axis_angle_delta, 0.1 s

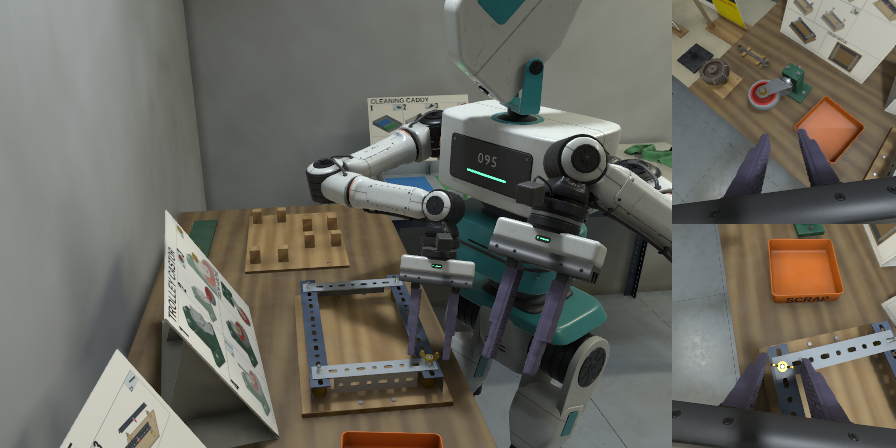R 397 115 88, 36 29 -89, 63 -78 0, 50. L 504 364 270, 48 13 -87, 26 -97 0, 43. Base. Camera 1032 738 728, -52 -75 -41, -82 58 -2

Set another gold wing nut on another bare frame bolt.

right position: 0.1 -1.6 2.8; rotation: 0.06 -0.06 -1.00 1.5
left position: 0.0 0.0 0.0
base: 0.0 0.0 0.0
